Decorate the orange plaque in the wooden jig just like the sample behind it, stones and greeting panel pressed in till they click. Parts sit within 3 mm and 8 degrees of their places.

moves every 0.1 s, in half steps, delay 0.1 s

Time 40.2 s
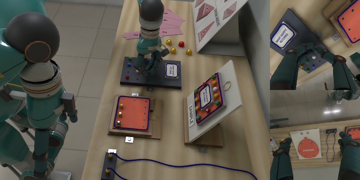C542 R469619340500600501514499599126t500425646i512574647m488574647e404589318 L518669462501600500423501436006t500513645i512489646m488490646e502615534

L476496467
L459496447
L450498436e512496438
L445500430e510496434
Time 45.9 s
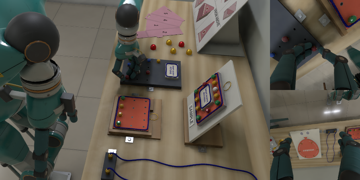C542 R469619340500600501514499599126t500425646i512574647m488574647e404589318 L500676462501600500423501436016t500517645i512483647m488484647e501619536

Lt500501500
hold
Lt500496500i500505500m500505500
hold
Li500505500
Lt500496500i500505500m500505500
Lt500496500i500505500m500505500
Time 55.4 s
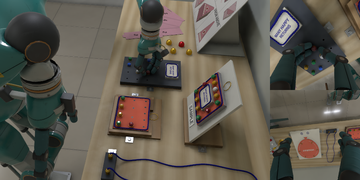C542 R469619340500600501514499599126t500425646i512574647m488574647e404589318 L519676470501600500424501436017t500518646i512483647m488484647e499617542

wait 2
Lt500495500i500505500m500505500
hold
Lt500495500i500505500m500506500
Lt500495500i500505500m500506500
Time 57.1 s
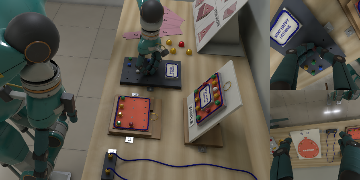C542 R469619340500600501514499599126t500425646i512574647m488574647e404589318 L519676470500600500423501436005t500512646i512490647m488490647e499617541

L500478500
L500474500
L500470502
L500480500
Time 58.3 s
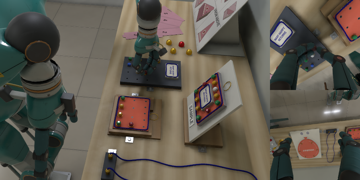C542 R469619340500600501514499599126t500425646i512574647m488574647e404589318 L514669456500600501423501436005t500512646i512490647m488490647e503614529

L468500405
L474500419
L478500434
L484506456
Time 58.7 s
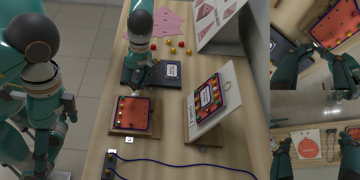C542 R469619340500600501514499599126t500425646i512574647m488574647e404589318 L508669438500600501424501436005t500512646i512490647m488490647e505615511

L491510473
L497516488
L500522496
L500516500
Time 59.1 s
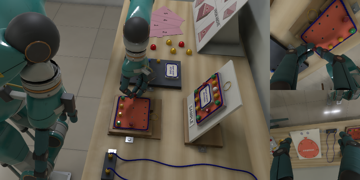C542 R469619340500600501514499599126t500425646i512574647m488574647e404589318 L507671434500600501424501436005t500512646i512490647m488490647e505616508

hold
hold
L500502500
L500504500
L500510500
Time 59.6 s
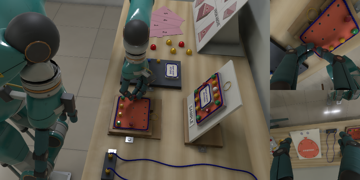C542 R469619340500600501514499599126t500425646i512574647m488574647e404589318 L507673434501600500424501436005t500512646i512490647m488490647e505617508

L500514500
hold
hold
hold
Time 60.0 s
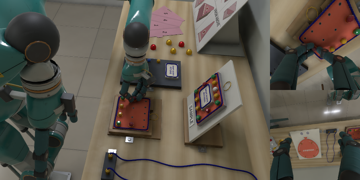C542 R469619340500600501514499599126t500425646i512574647m488574647e404589318 L507675434500600500424501436005t500512646i512490647m488490647e505618508

Lt500499500i500501500m500501500
Lt500500501i500501500m500501500
Lt500502500i500498500m500498500
Lt500503500i500497500m500497500
Lt500504499i500495500m500495500
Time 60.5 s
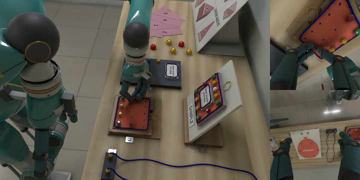C542 R469619340500600501514499599126t500425646i512574647m488574647e404589318 L507675434500600500424501436007t500514646i512489647m488490647e505618508

Li500495500m500493500
hold
Lm500494501
L500494500m500497501
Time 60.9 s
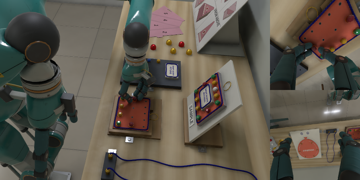C542 R469619340500600501514499599126t500425646i512574647m488574647e404589318 L507675434500600500424501436016t500517646i512484647m488483646e505618508

L500480500m500500501
L509476507495500507500m500501500
L525486519486500518500
L529502523484500520500m500501499
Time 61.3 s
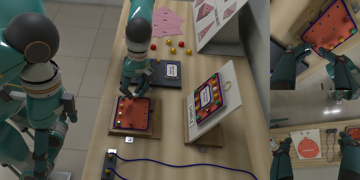C542 R469619340500600501514499599126t500425646i512574647m488574647e404589318 L508671435497600498424496436017t500517646i512484647m488482647e505617509

L516514514
L504526501
L500540498500500500500
L500548502
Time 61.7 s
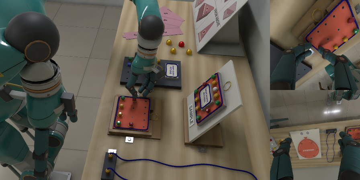C542 R468619340500600501514499599126t500425646i512574647m488574647e404589318 L511673437490599491424486436015t500516644i512484647m488483646e505620515

Lt500503502
L505544505t500505504
Lt500506505
hold
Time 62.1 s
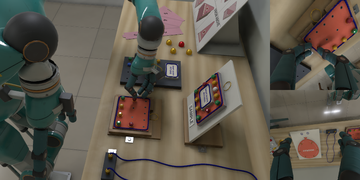C542 R468619340500600501514499599126t500425646i512574647m488574647e403589318 L510674437488599489424484437013t500514642i512484647m488483646e504621516

L505522505511498491500t500507506
L502486504522498479500t500508506
L500470512521500477500t500507505
L497476527510500485500t500503502
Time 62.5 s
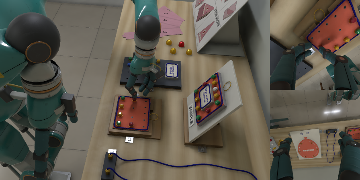C542 R469619340500600501514499599126t500425646i512574647m488574647e404589318 L511672438496600498423496436020t500520647i512484647m488483646e505619513

L498490551t500497499
L499500573t500496497
L500500585e488490584
L499500589
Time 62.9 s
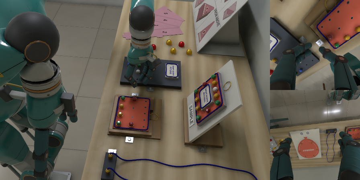C542 R469619340500600501514499599126t500425646i512574647m488574647e404589318 L511669450501600500424501436018t500519646i512484647m488483646e504616522

L497502589t500499500
L499500589
L500500581
L500500566
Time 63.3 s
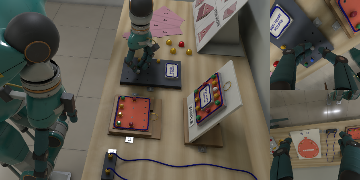C542 R469619340500600501514499599126t500425646i512574647m488574647e404589318 L510669470501600500424501436017t500518646i512484647m488483646e499614541

L498506551
L498514532
L500522516
L501526506
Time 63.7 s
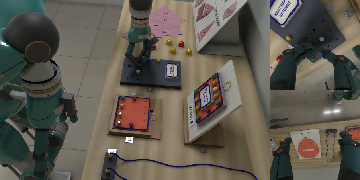C542 R469619340500600501514499599126t500425646i512574647m488574647e404589318 L510671480501600500423501436017t500518646i512484647m488483646e494613552

L500524502
L500520500
L500514500
hold
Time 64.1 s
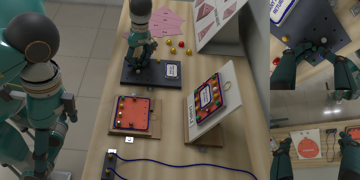C542 R469619340500600501514499599126t500425646i512574647m488574647e404589318 L510676480501600500423501436016t500517646i512484647m488483646e494616552

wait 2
Lt500495500i500506500m500504500
hold
Lt500495500m500504500
Lt500494500i500506500m500504501
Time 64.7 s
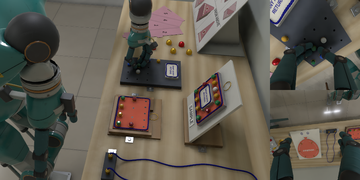C542 R469619340500600501514499599126t500425646i512574647m488574647e404589318 L510676480501600500423501436010t500514646i512488647m488486646e494616552

Li500506500m500504500
Lt500497500i500503500m500505500
Lt500497499i500503499m500502499
Lt500497498
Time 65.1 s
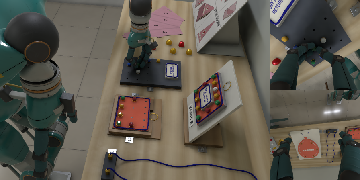C542 R469619340500600501514499599126t500425646i512574647m488574647e404589318 L510676480501600500423501436005t500512646i512491648m488489647e494616552

hold
hold
hold
L500500500
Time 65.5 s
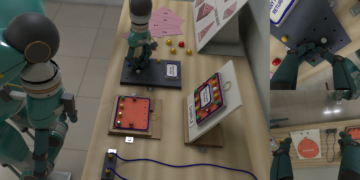C542 R469619340500600501514499599126t500425646i512574647m488574647e404589318 L510676480501600500423501436005t500512646i512492647m488489647e494616552

L500494500
L502486500i500501499
L502478500
L500472500
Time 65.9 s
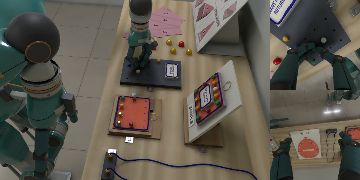C542 R469619340500600501514499599126t500425646i512574647m488574647e404589318 L510675480501600500424501436005t500512646i512491647m488489647e494615552

L500470502i500502499
L500480500
L500494500500500502500
L500500500
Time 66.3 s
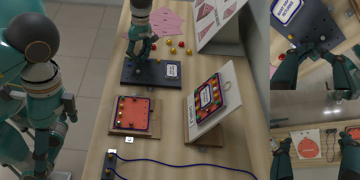C542 R469619340500600501514499599126t500425646i512574647m488574647e404589318 L510669480501600500424501436005t500512646i512491647m488489647e494613552

hold
L500500496
L501498478e511494478
L502496453
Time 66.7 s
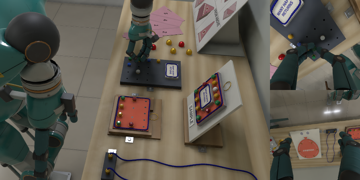C542 R469619340500600501514499599126t500425646i512574647m488574647e404589318 L510669479500600501424501436005t500512646i512491647m488489647e495612550

L505496425
L504500405
L505500395
L505500395500500498500
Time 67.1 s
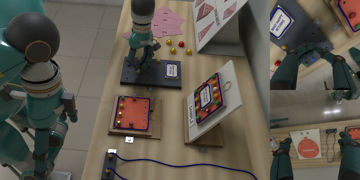C542 R469619340500600501514499599126t500425646i512574647m488574647e404589318 L511668465500600501424500436005t500512646i512491647m488489647e501613538

L505500395
L505500395
L505500395
L505500395
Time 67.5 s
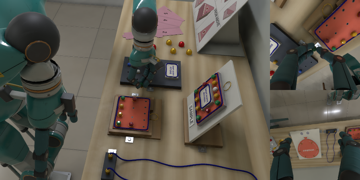C542 R469619340500600501514499599126t500425646i512574647m488574647e404589318 L513669439500600501424501436005t500512646i512491647m488489647e505615509

L505500395
L503500397
L503500411
L505500429500500498500
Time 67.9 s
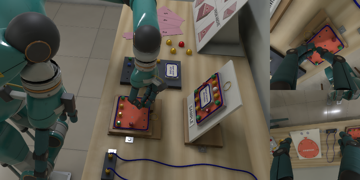C542 R469619340500600501514499599126t500425646i512574647m488574647e404589318 L514669418500600501424500436005t500512646i512491647m488489647e503614491

L504504451
L502510471
L500516488
L500520496
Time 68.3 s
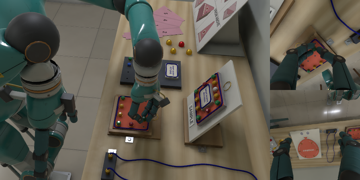C542 R469619340500600501514499599126t500425646i512574647m488574647e404589318 L514670406500600501424501436005t500512646i512491647m488489647e498614478

L500516500
hold
hold
hold
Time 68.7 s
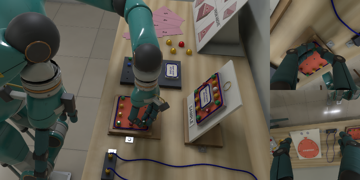C542 R469619340500600501514499599126t500425646i512574647m488574647e404589318 L514673406501600501424501436005t500512646i512491647m488489647e498615478

L500502500
L500506500
L500512500
L500514500
hold
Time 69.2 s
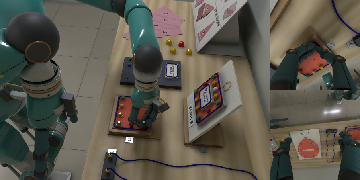C542 R469619340500600501514499599126t500425646i512574647m488574647e404589318 L514674406501600501424501436005t500512646i512491647m488489647e498616478

hold
L500502500
Lt500499500i500501500m500501500
Lt500501500i500499500m500499500
